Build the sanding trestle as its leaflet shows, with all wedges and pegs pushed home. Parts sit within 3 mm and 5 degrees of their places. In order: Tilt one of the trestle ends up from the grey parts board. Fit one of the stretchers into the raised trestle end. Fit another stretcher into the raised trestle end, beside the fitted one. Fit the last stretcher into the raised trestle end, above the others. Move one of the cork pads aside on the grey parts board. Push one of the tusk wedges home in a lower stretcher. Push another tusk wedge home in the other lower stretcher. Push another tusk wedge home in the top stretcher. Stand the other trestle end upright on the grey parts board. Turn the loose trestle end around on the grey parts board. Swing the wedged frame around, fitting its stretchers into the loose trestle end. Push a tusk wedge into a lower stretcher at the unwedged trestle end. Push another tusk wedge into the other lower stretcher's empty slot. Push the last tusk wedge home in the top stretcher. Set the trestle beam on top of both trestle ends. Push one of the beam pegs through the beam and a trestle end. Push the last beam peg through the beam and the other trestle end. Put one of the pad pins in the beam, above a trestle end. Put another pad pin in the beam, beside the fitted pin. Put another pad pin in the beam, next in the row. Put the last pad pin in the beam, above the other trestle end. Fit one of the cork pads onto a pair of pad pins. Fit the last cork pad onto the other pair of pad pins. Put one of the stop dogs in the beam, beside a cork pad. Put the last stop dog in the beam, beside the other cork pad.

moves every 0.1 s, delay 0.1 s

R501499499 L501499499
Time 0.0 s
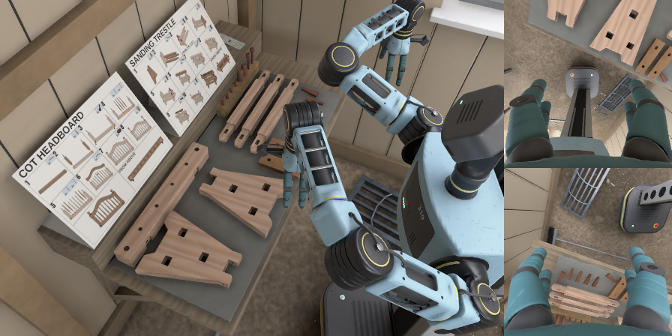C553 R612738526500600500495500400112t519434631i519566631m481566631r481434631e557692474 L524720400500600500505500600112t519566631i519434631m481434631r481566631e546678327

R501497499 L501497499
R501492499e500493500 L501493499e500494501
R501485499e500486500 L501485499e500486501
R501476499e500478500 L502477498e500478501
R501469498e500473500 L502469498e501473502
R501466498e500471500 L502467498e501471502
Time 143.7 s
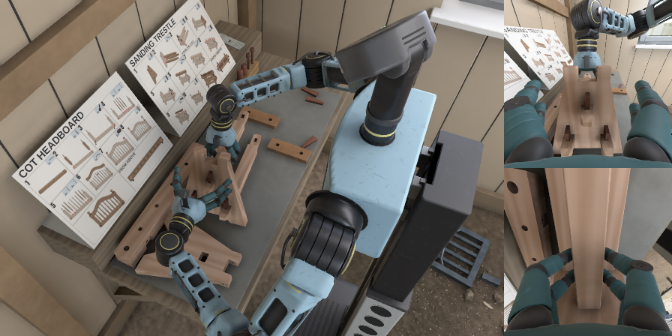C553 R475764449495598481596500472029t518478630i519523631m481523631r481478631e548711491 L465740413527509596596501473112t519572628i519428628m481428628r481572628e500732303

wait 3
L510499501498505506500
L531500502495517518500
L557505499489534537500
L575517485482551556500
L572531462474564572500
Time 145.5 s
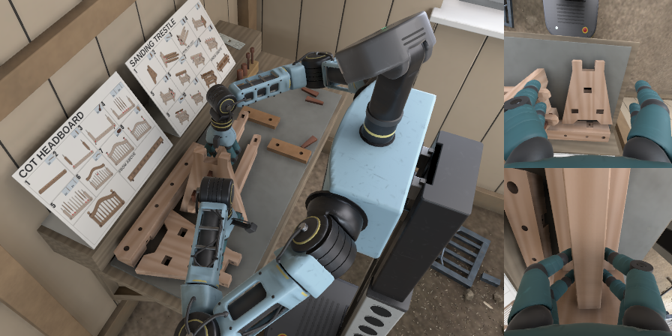C553 R475764449495598481596500472029t518478630i519523631m481523631r481478631e548711491 L480754377500600500463500407112t519572628i519428627m481428628r481572628e478708301

L501517499
L501535498
L501551498
L501556498500501500500
L502558498
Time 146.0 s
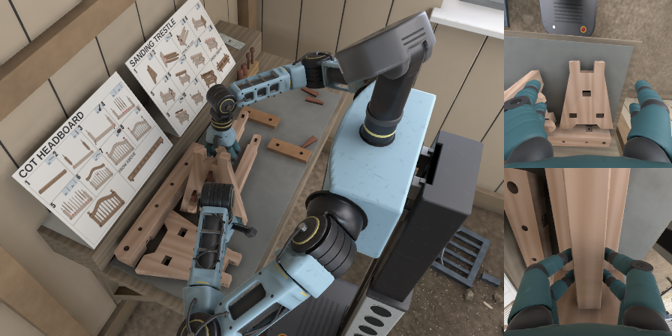C553 R475764449495598481596500472029t518478630i519523631m481523631r481478631e548711491 L479764377500600499463500407112t519572628i519428627m481428628r481572628e480712301

L502555498
L502541498
hold
L501510499
hold
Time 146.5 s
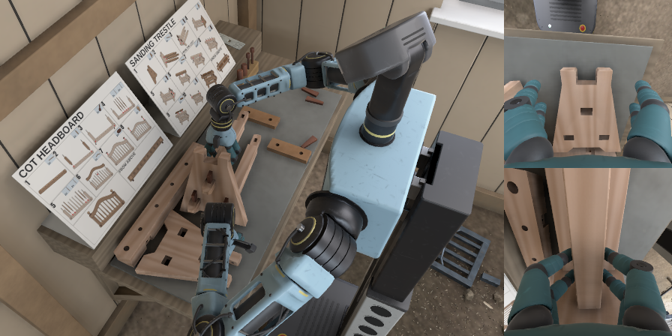C553 R475764449495598481596500472029t518478630i519523631m481523631r481478631e548711491 L480781377501600499463499407112t519572628i519428627m481428628r481572628e483716301

hold
hold
L501510501
L501520503501500501500
L501528503
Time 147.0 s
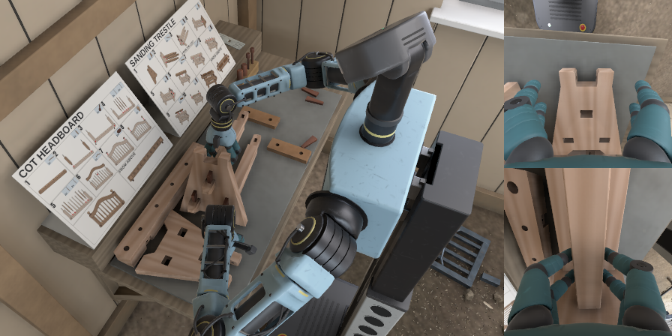C553 R475764449495598481596500472029t518478630i519523631m481523631r481478631e548711491 L480783377500600500463500407112t519572628i519428627m481428628r481572628e483716301

L501530502
L501530500
L501528499
L501521499
hold
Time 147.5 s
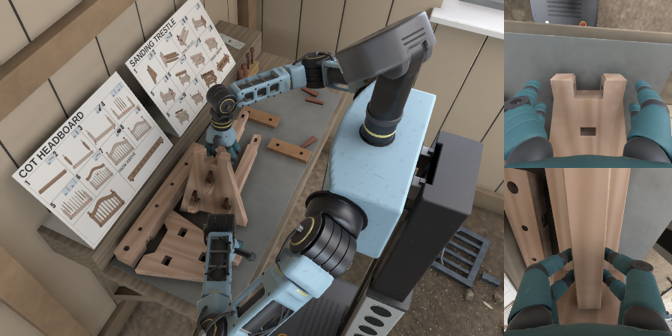C553 R475764449495598481596500472029t518478630i519523631m481523631r481478631e548711491 L480795378500600500463500407112t519572628i519428627m481428628r481572628e485721304

hold
hold
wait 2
Lt500492503i500505503m500505503r500494503
hold
Lm500505503
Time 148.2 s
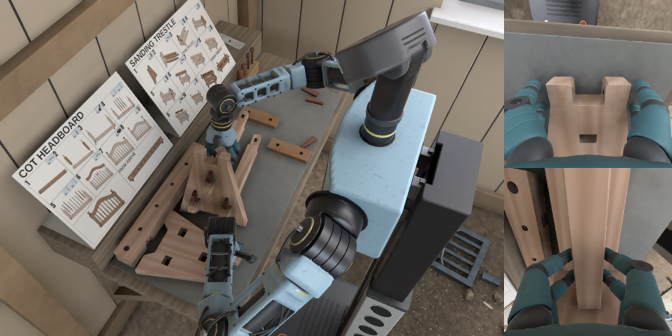C553 R475764449495598481596500472029t518478630i519523631m481523631r481478631e548711491 L480797378500600500463500407112t519568630i519430629m481430629r481570629e485721304

Lt500494501i500505502m500505502r500495502
Lt500494500i500505501m500505501r500501500
Lm500501500
Lt500497500i500506500m500499500
Lt500501500i500505500
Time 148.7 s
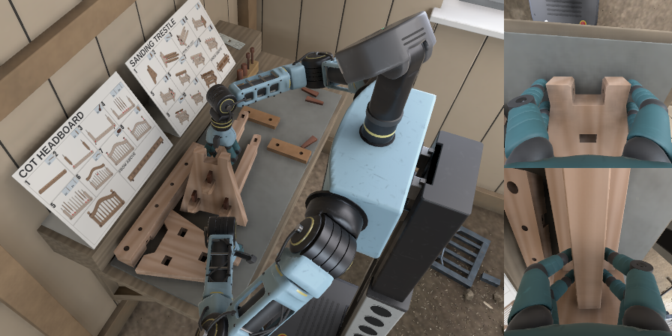C553 R475764449495598481596500472029t518478630i519523631m481523631r481478631e548711491 L480797377500600500463500407107t519560631i519437631m481434631r481569630e485721304

Li500505500
Li500505500
Li500505500
Lt500492502i500511502m500512504r500487504
Lt500477503i500532502m500535506r500464507
Lt500463501i500552495m500555502r500443503
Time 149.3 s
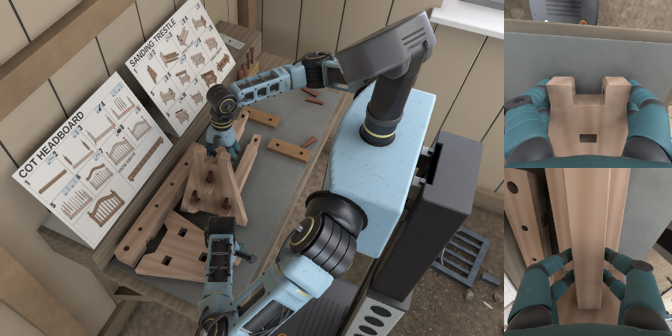C553 R475764449495598481596500472029t518478630i519523631m481523631r481478631e548711491 L480796378499600500463500407097t519558632i519445631m481437632r481565631e485721304

L500491500498499496500t500461499i500558491m500559498r500440499
L500476502495499489500t500463499m500559498r500441499
L500461505493498482500
L502451508492497477500i500556491
L503449511492495475500r500443499
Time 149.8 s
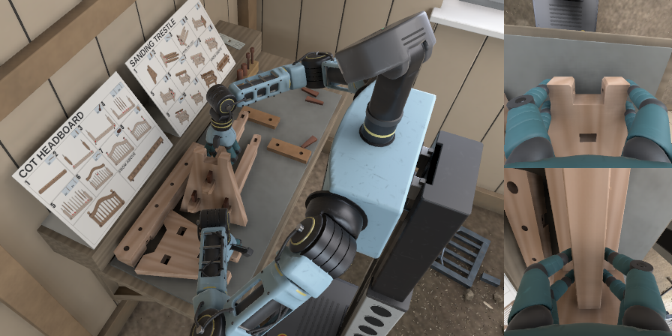C553 R475764449495598481596500472029t518478630i519523631m481523631r481478631e548711491 L479788378513599494464499407094t518555632i519446632m481438632r481562632e482719307

L503450513493492475500
L503453515494489475500
L502456517495486476500
L502460518496484477500e490496522
L501464518497483478500e489491518
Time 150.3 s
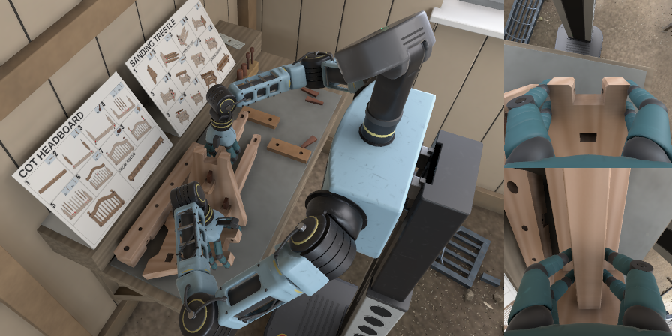C553 R475764449495598481596500472029t518478630i519523631m481523631r481478631e548711491 L481770384543590490478500402094t518555632i519446632m481439632r481562632e477718316

L500467517498482479500e489489514
L498469517498480480500
L497472516499480480500
L496474515500479480500
L495476514501479480500
